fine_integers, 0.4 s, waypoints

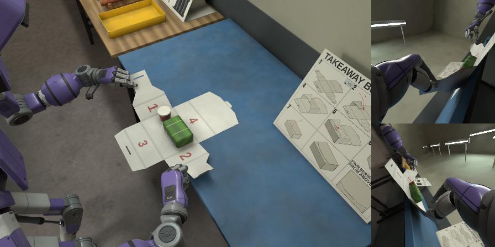R 512 -241 79, 64 48 -60, 3 77 64, 10, tips 15 29 125, 15 64 126, 7 44 74, -10 40 66. L 522 214 76, 80 -49 -36, -3 56 -83, 0, tips 16 -39 124, 17 -52 125, 6 -45 64, -10 -43 57. Base. Camera 353 -712 867, 24 62 -75, 90 -44 -7
51155,-24063,7882,3421,23382,8371,968,1490,2910,12460,1511,6383,12557,651,4372,7434,-991,4016,6592,52228,21354,7569,-5678,20203,-10554,0,1557,-3929,12416,1685,-5182,12509,636,-4480,6412,-997,-4272,5749,0,0,0

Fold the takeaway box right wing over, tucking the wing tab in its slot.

50931,-24504,6294,4153,21043,10483,978,1499,2899,12462,1492,6417,12558,647,4353,7477,-989,4016,6600,52258,21353,7556,-5671,20260,-10477,0,1700,-4568,12211,1783,-4586,12317,637,-4480,6400,-997,-4281,5752,74,-5,-1
